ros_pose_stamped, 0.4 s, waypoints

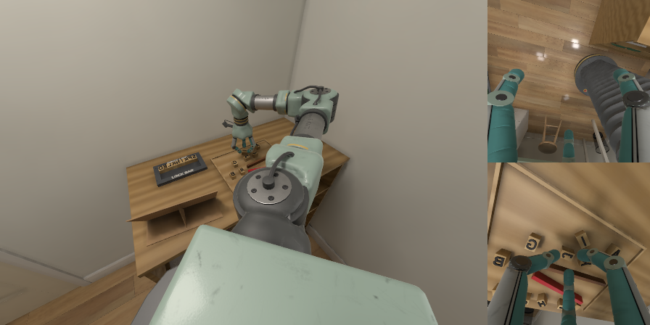R 213 -677 925, -6 -10 -99, -69 -71 11, 32, tips 0 -24 147, 21 12 147, -21 12 147. L 423 161 1089, 0 0 -100, 0 -100 0, 142, tips 0 82 147, 71 -41 147, -71 -41 147. Base. Head -74 43. Camera 47 -82 1413, 20 -70 -68, -96 -27 0
right_pose: {position: {x: 0.2133, y: -0.6767, z: 0.9250}, orientation: {x: 0.925, y: -0.375, z: -0.010, w: 0.056}}
right_gripper: {position: 0.0319}
right_thumb: {thumb_x: 0.0000, thumb_y: -0.0241, thumb_z: 0.1468}
right_index: {index_x: 0.0208, index_y: 0.0116, index_z: 0.1467}
right_middle: {middle_x: -0.0206, middle_y: 0.0121, middle_z: 0.1467}
left_pose: {position: {x: 0.4226, y: 0.1606, z: 1.0887}, orientation: {x: -1.000, y: 0.000, z: 0.001, w: 0.000}}
left_gripper: {position: 0.1421}
left_thumb: {thumb_x: 0.0000, thumb_y: 0.0820, thumb_z: 0.1466}
left_index: {index_x: 0.0711, index_y: -0.0411, index_z: 0.1465}
left_middle: {middle_x: -0.0711, middle_y: -0.0410, middle_z: 0.1465}
base: {forward: 0.0000, left: 0.0000, turn_left: 0.000}
head: {pan: -1.292, tilt: 0.751}

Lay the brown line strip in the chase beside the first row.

right_pose: {position: {x: 0.1194, y: -0.7032, z: 0.9192}, orientation: {x: 0.825, y: -0.565, z: 0.000, w: 0.005}}
right_thumb: {thumb_x: 0.0000, thumb_y: -0.0240, thumb_z: 0.1474}
right_index: {index_x: 0.0210, index_y: 0.0123, index_z: 0.1473}
right_middle: {middle_x: -0.0209, middle_y: 0.0124, middle_z: 0.1468}
left_pose: {position: {x: 0.4225, y: 0.1602, z: 1.0887}, orientation: {x: -1.000, y: 0.000, z: 0.000, w: 0.000}}
base: {forward: 0.0001, left: 0.0001, turn_left: 0.000}
